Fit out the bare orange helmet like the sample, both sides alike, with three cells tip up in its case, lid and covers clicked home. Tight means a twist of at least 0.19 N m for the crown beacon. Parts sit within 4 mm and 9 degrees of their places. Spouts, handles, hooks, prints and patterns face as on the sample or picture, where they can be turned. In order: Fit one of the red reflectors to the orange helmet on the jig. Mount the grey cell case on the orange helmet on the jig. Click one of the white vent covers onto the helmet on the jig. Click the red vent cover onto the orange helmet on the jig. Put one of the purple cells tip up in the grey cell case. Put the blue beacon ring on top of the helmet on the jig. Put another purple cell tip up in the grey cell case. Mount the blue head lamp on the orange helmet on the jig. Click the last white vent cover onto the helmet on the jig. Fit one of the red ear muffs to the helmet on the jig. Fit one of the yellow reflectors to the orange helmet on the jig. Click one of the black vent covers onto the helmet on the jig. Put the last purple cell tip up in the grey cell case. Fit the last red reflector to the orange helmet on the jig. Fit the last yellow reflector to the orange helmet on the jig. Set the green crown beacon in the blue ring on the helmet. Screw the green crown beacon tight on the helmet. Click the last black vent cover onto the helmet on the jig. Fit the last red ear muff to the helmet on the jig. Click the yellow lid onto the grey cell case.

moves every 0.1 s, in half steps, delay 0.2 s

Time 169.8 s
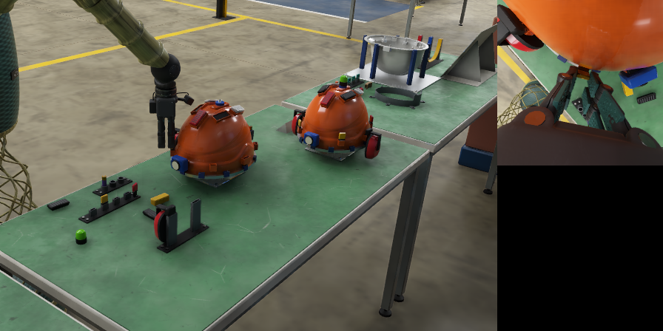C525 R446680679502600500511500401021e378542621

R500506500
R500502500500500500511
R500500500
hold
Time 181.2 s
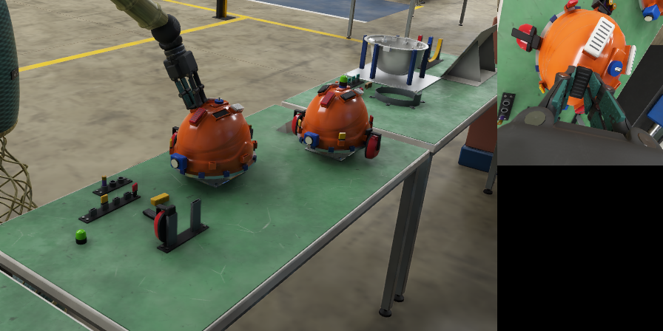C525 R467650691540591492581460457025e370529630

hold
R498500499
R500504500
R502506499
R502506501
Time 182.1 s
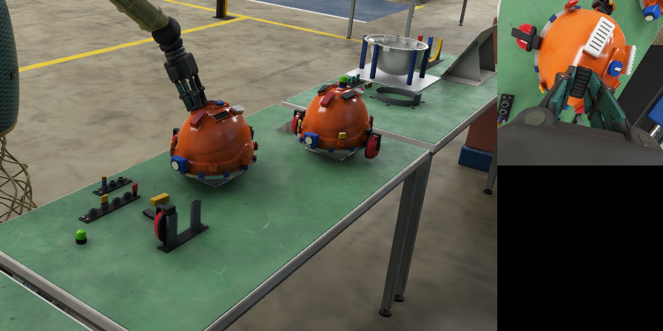C525 R468652691541591492581460457025e371530630

R498500499500500500511
hold
hold
hold
R499498502
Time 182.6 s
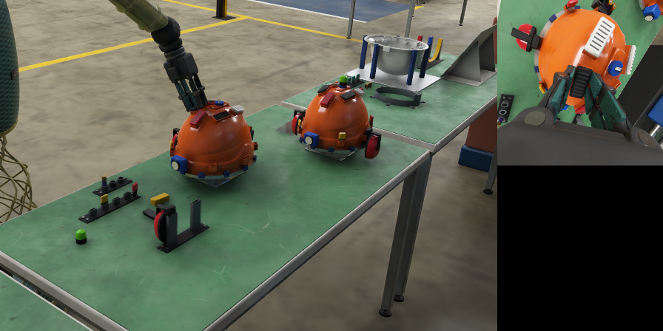C525 R467652690541591492581460457036e371530630

R498492501
R495488503
R493486502
R493486502
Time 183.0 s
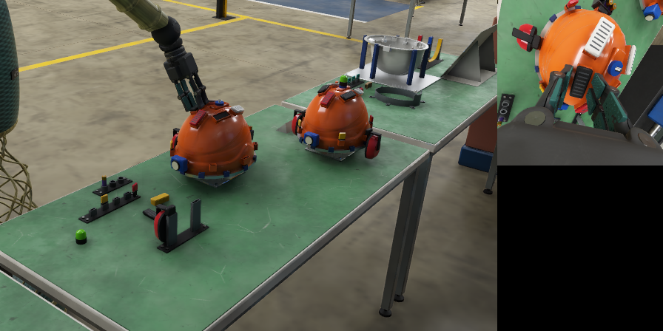C525 R467651691541591492581460457036e370529629

R496490501
hold
hold
R499500502500500500464
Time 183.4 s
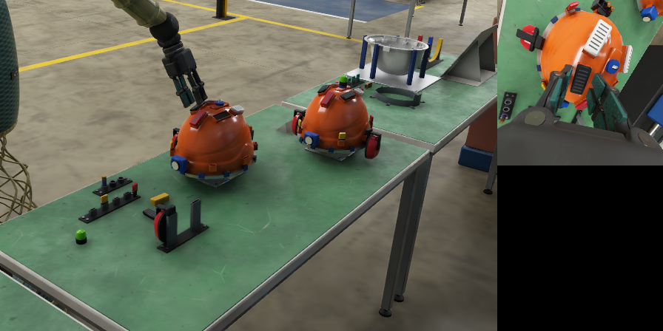C525 R466648691541591492581460457036e369528629

R499500502
hold
hold
hold
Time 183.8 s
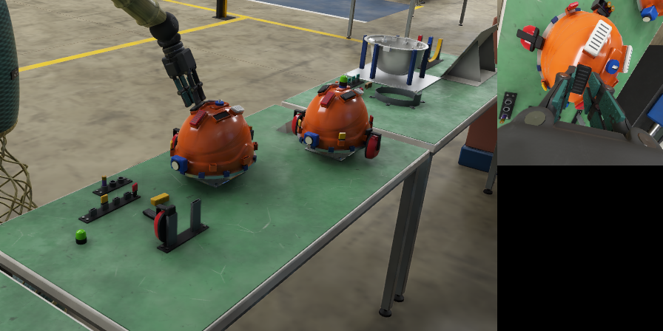C525 R466649691541591492581460457000e369528629

R502504499
R504510499
R504512499e508510500
R504510499e506510500
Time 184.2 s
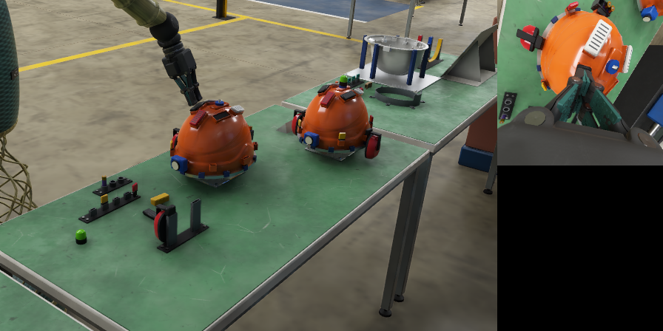C525 R466649691541591492581460457000e369529630

R502506501e504506499
hold
hold
hold
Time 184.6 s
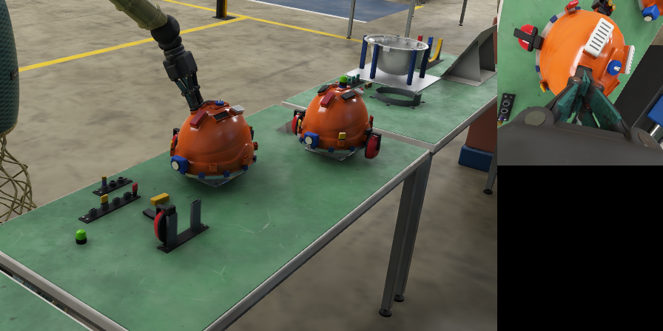C525 R467651691541591492581460457000e370530629

R504512499
R507518498
R511524499
R513528498
R513530498
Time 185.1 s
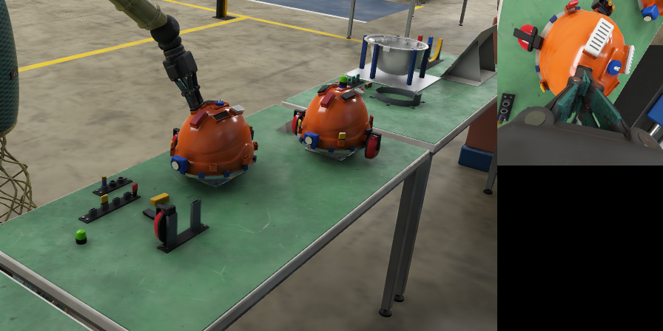C525 R467651691541591492581460457000e370530630

hold
hold
R511524497
R507518498
R500504500
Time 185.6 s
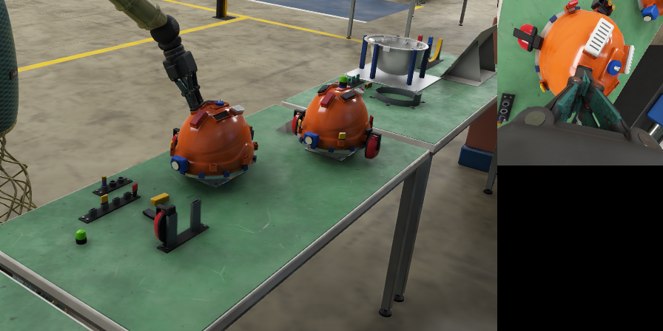C525 R467651691541591492581460457000e370530630

R490488499
R473478494499498502500e477488479
R452476486498494506529e471488464
R435496473497490512500e468494451
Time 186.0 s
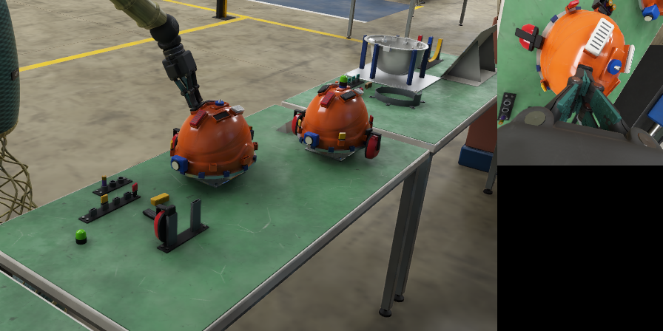C525 R464649690540591492581460457000e367528628

R424522459497486516500e470504439
R415546450497482518500e475516430
R407558446498482520500e479524429
R407566448498482520500e484530433
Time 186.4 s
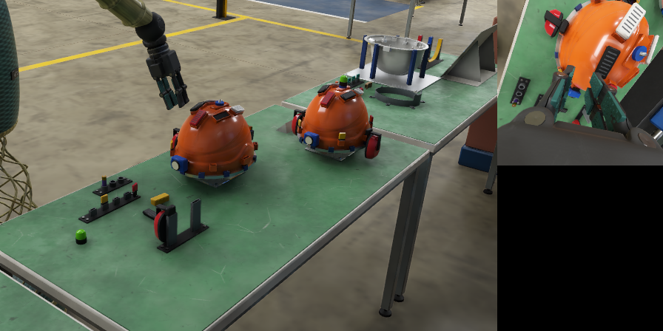C525 R449652682532595494589468467029e361528615

R409572448498482520500e486534433
R411574449498482520500e487538436
R409576447500480521500
R411572449501480519500
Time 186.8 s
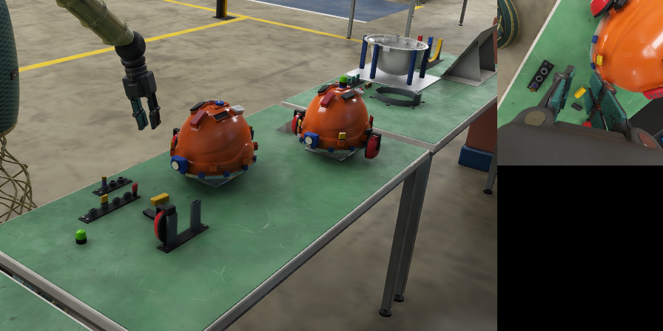C525 R429667670519598496596481480029e357535601

R415570450501482519500e487540444
R422564454501484517500e488542447
R434554462502486515500e489536457
R453536474501492511500e493526473
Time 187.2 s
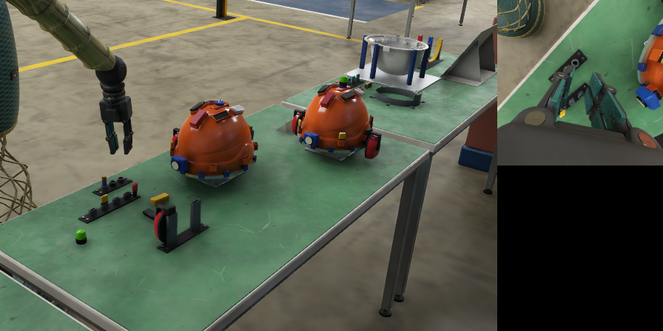C525 R411683659506600499600494493029e354544588

R471522485500494508500e496518484
R487510494e500508494
Re502502499
hold
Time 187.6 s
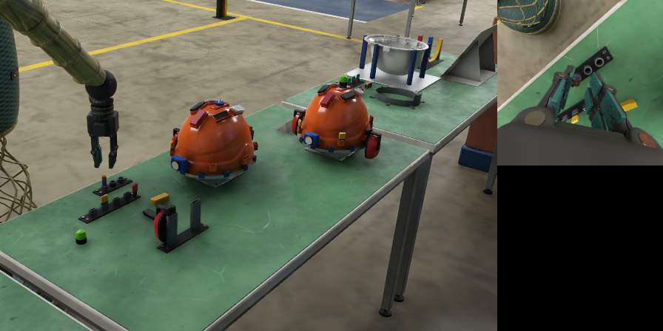C525 R404688655500600500600500499029e353548584

R499500502
hold
hold
hold
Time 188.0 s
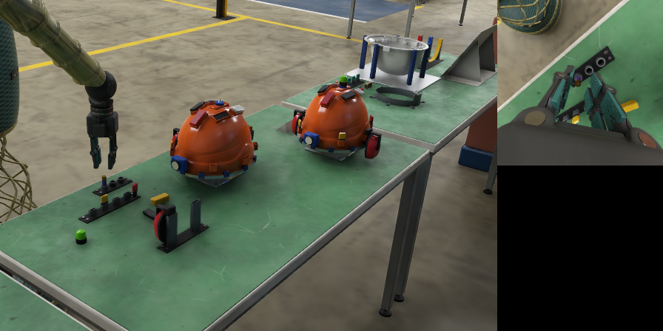C525 R403689655500600500600500499029e353548584

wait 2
R499506502
R499516502
R502526501
R502530501
R500530500e519514506
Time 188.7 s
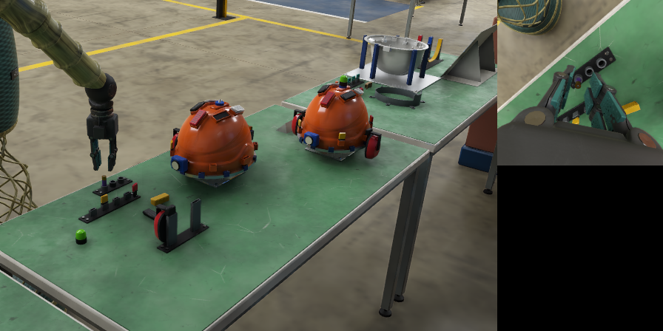C525 R404692655500600500600500499029e356549585

R500526500e516514503
R500516500e510508503
Re506504502
R499502502
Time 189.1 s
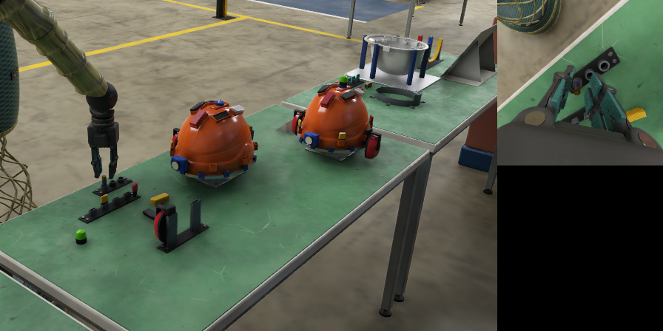C525 R404697655500600500600500499029e359552586

hold
R500500500
R500498500500500500471
hold
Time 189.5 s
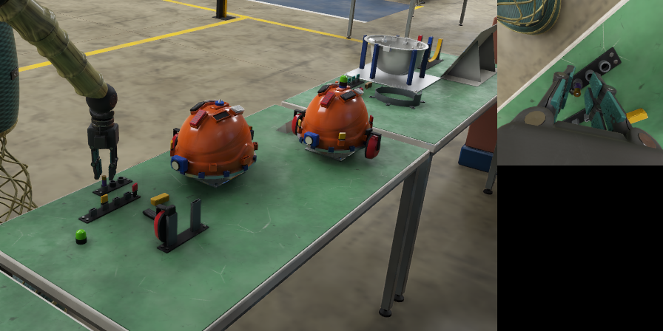C525 R404698655500600500600500499029e360552586

hold
hold
hold
hold
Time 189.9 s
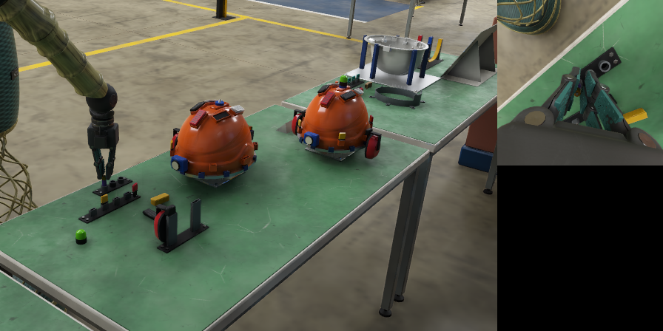C525 R404698655500600500600500498011e360552586

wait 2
R500494500
R500486500
R499476502
R499466504e479486494
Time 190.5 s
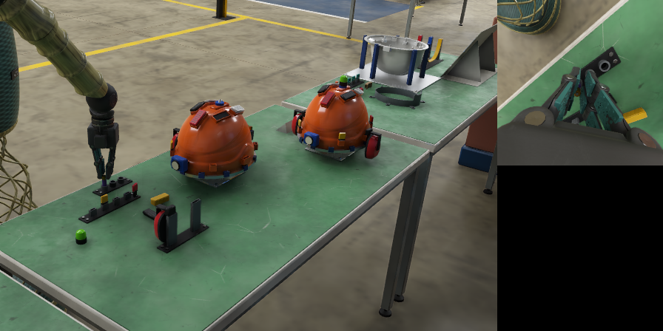C525 R404696655500600500600500499011e359551586

R502458509e476482495
R505454518498496499500e484480504
R512454543498492499500
R522456569500488500500
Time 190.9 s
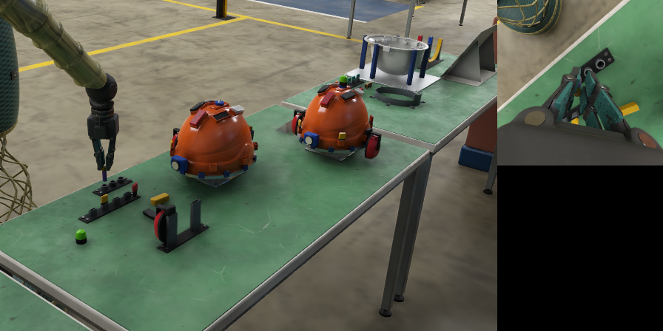C525 R404688657500600499600500500011e354548586

R532462591499482502500e547482561
R542464606499478502500e558490571
R551466611499476502500e561494576
R559464611500476500500e561500578
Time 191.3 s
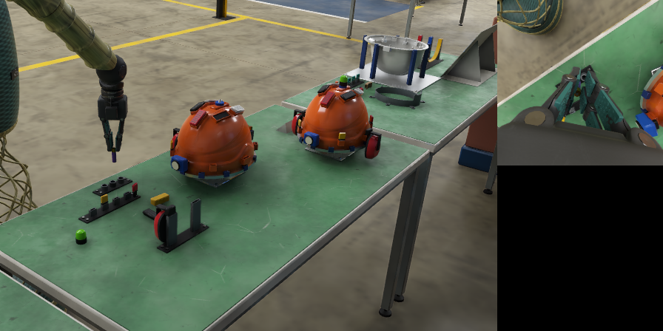C525 R410679675500600498599501512011e363543599

R567464607500474500500e558506573
R572466602502474501500e557512571
R581466594502472501500e553518568
R589466588500472500500e552522565
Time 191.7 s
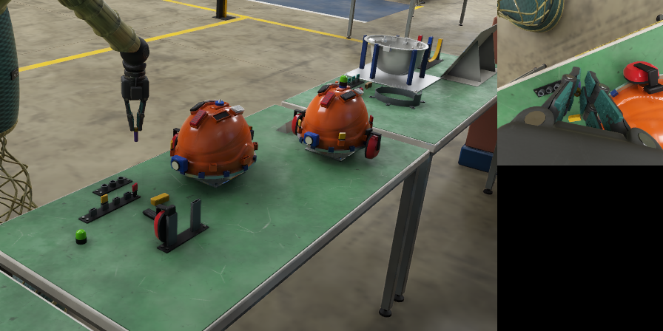C525 R424671699499600497595502531011e376544615

R595466580500474500500e551528563
R604466572500472500500e551532563
R607468560500472500500e548538558
R612470551500474500500e546542557
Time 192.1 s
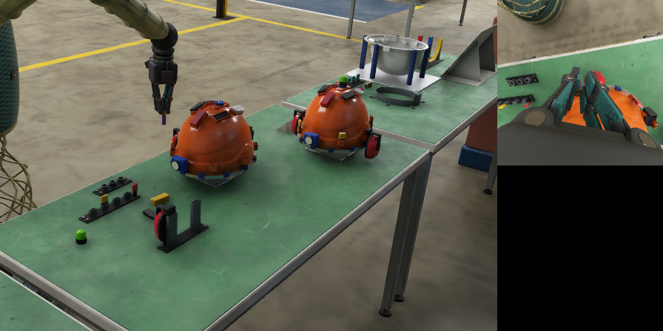C525 R445664717498600497587504550011e387550630

R619472543500474500500e543544558
R623474534500474500500e544548563
R624484524500474500500e542554562
R627496516499474498500e544562565
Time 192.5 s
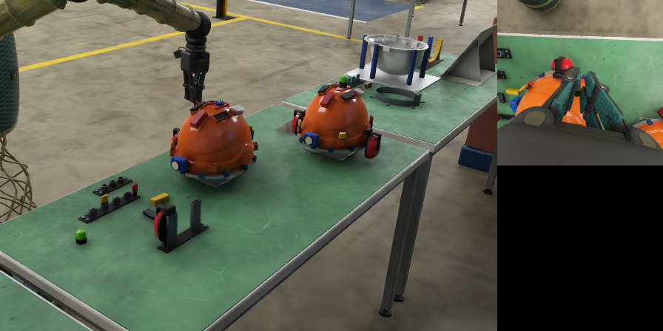C525 R469657727496600496575505566011e397559643

R619518507499478498500e542570564
R603534503499482498500e537572559
R580542498499486498500
R554540495499490498500
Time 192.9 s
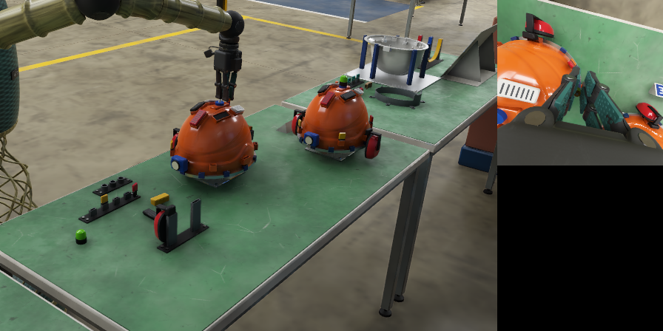C525 R494660730496600496563506578011e406575657

R528532496
R512520495
R503508497
hold
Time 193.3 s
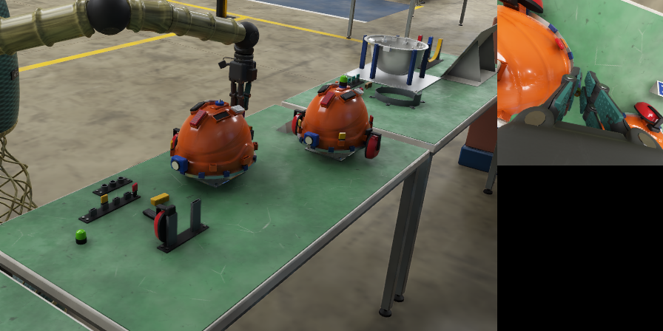C525 R501667729497600495559506580011e409582662

hold
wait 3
R499500498
hold
hold
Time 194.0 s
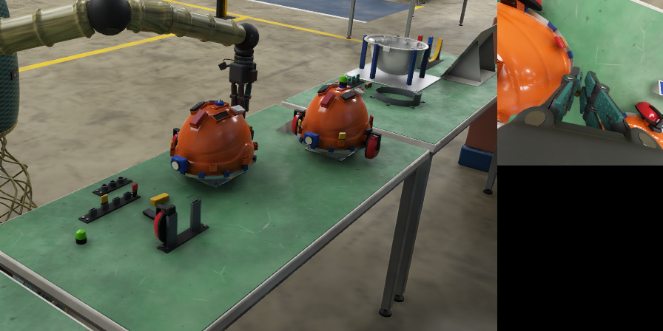C525 R501667729497600495559506580011e409582661

hold
R501500502497500503500
R503502505494500505500
R501508504494500505500
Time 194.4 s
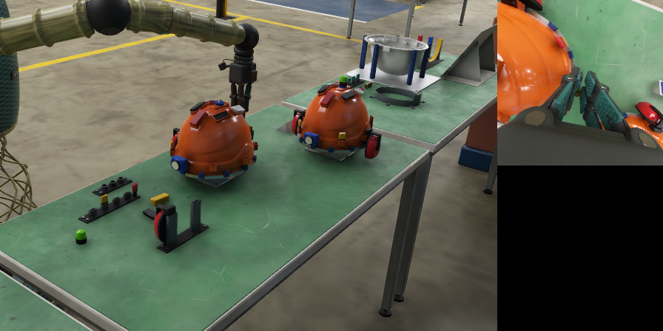C525 R501667729496600494559507580011e409582662

R499510502
R500512500
R501512498
R498514499
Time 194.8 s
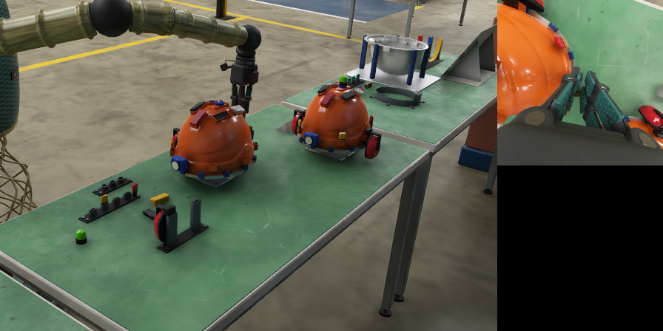C525 R502669729494599492559510580011e410584665

R498514499
R498512499
R498512499
hold
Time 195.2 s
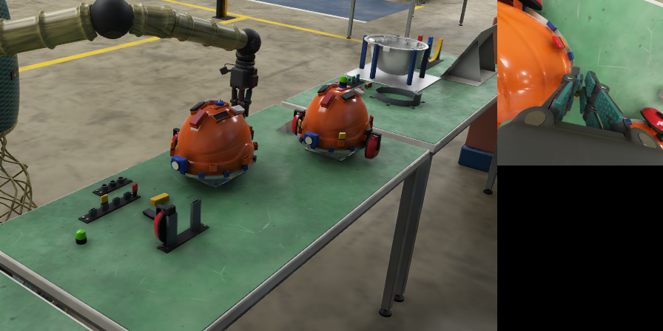C525 R501672729494599492559510580011e410586665

hold
R500498500
hold
R500500500
R500506500
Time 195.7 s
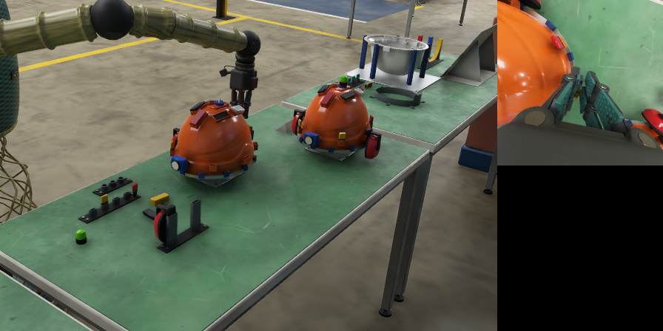C525 R501673729494599492559510580011e410586665

R498512499
R498522499
R499530498
R498526499
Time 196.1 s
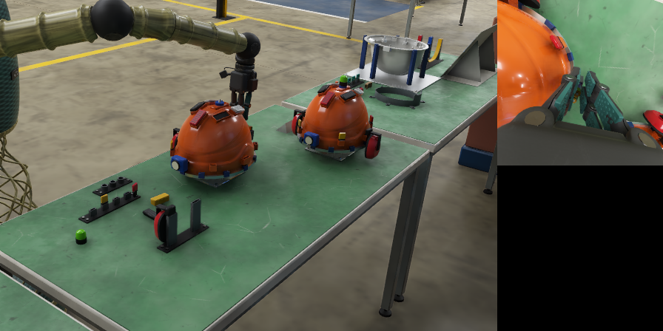C525 R501676729494599492559510580011e411587665

R498518499e504514495
R500508500
hold
hold
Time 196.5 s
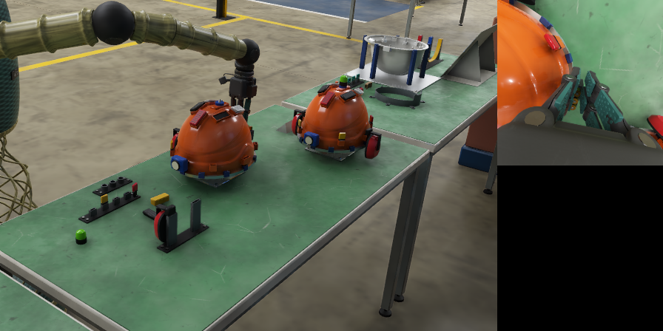C525 R501680729494599492559510580011e411590664

R500500500
R500498500500500500511
hold
hold
hold
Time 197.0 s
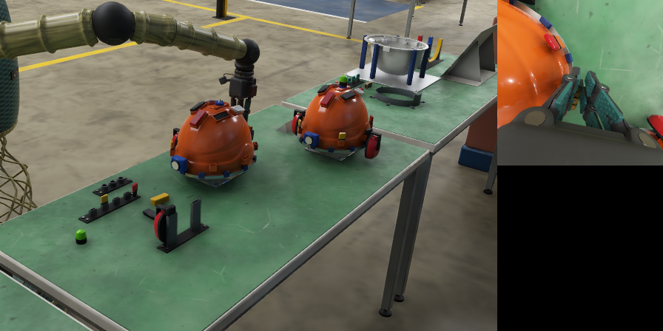C525 R501680729494599492559510580019e411590665

hold
R499492502
R499484502
R498470501
R494456500500500500516
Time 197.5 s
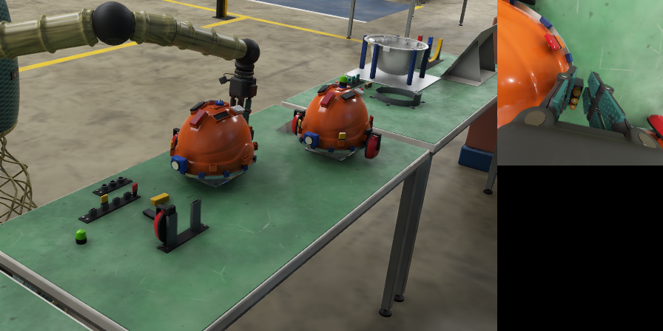C525 R501679729494599492559510580022e411589665

R480436498500498500500
R464420494e479440465
R445408488502496501500e472428446
R430410482502496501500e463420435
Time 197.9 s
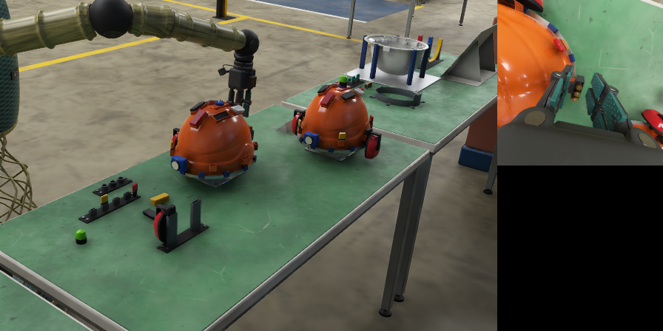C525 R498668728494599492559510580038e408579661

R416422475502496501500e457420427
R403444468502494501500e453430418
R396476457502492501500e452446407
R392504448502492501500e453462405
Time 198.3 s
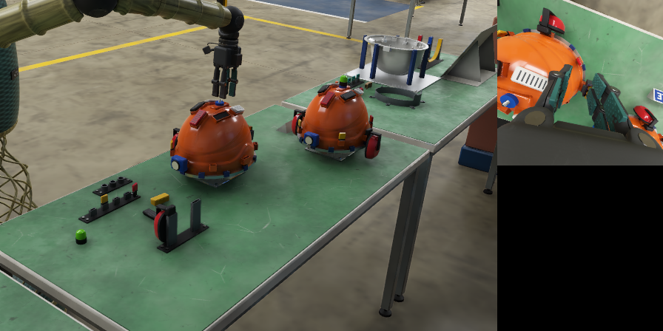C525 R483650724496600493556508582038e399562645

R395526438504494501500e455476404
R401540434504494501500e457488404
R407548425502492501500e459500405
R414550417501492502500
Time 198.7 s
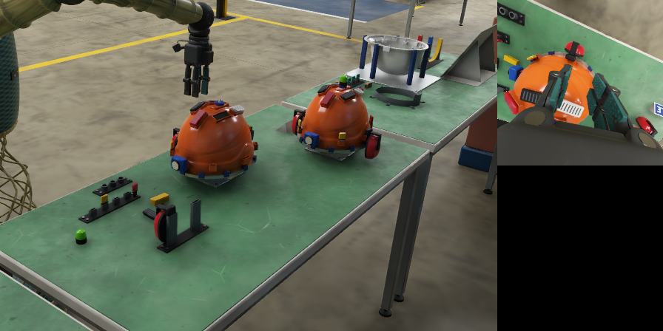C525 R461652712498600495552506585038e389556624

R426548410503492503500
R433550401502492501500e450520400
R443550396502492499500e446528399
R454550393502492501500e444532405
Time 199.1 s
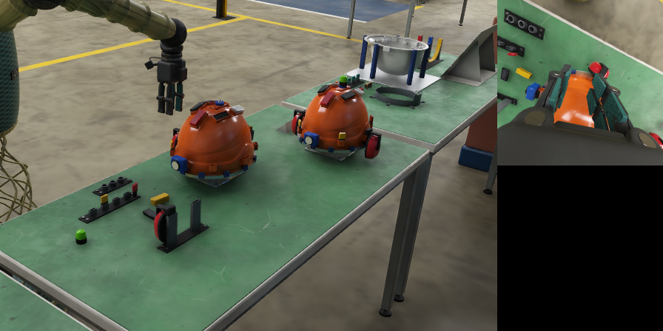C525 R443663694498600496547504588038e379558603

R463554389502492501500e443538409
R472554390502492501500e444540415
R480556390502494501500e446544422
R486556392501494498500e446546428
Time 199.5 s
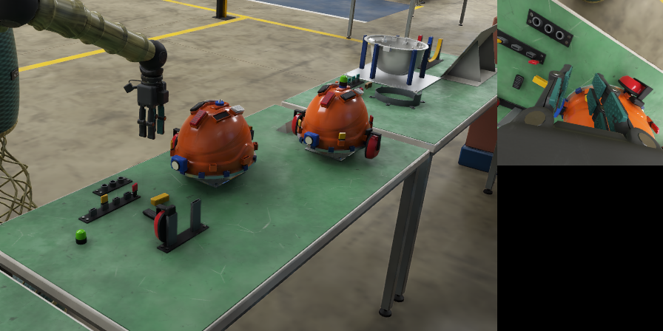C525 R434674670499600498541502591038e366566583

R492552400501494498500e449544437
R497544418e461536453
R500532442500496500500e473526469
R500518463e484516483
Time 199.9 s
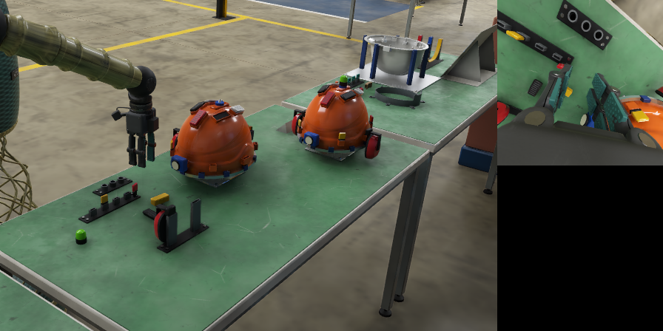C525 R431685647500600500537500593038e356575569

R501506484
hold
hold
hold
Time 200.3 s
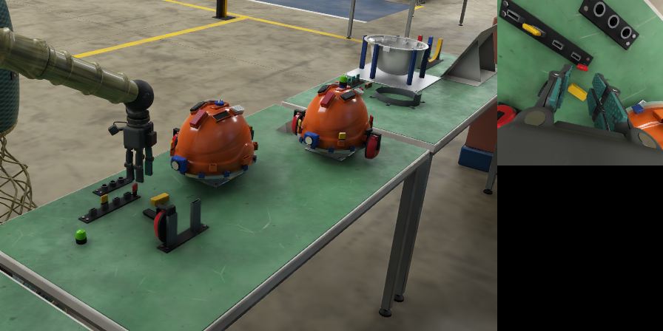C525 R431689640500600500536500593038e353578566

hold
hold
R499498504
hold
hold
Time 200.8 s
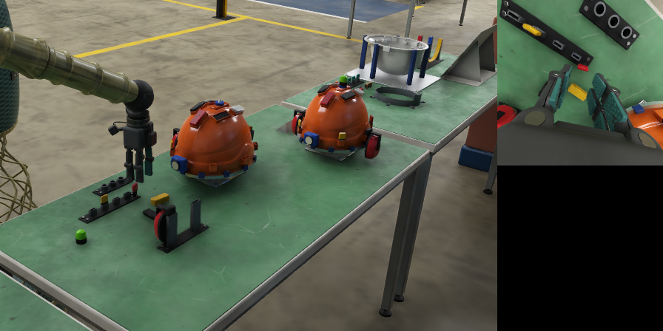C525 R431689640500600500536500593038e353577567

R500500500
hold
R500504500
R499512502500498500500
R499522502
R500532500498498499500
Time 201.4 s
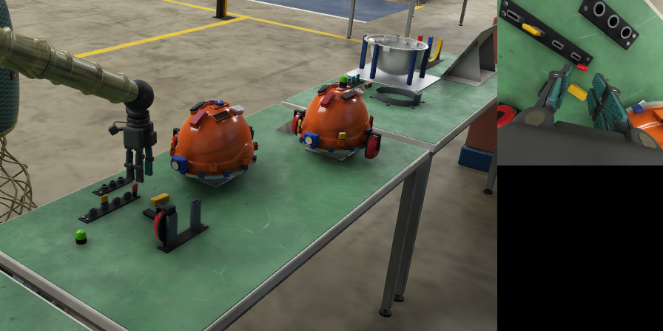C525 R431690640500600500536500593038e354578567

R500536500
R500532500
R499522502e505516497
R499512502e501512496
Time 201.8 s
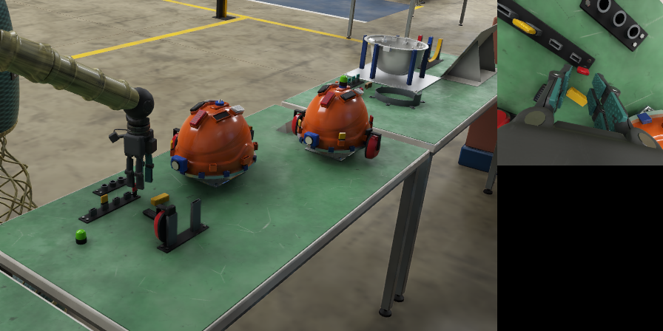C525 R431697640500600499534501594038e357580568

Re501504498
hold
hold
R500500500500500500461
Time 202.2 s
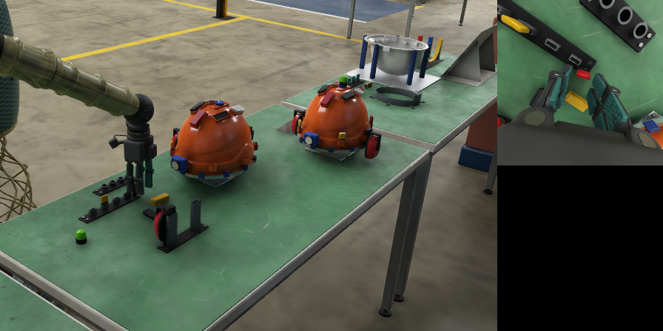C525 R431699641500600499534501594038e357581568

hold
hold
hold
hold
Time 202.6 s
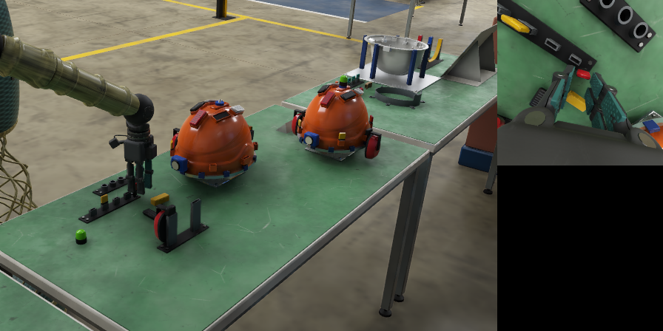C525 R432699640500600499534501594021e357581568

hold
R499494502
R499486502
R499476502
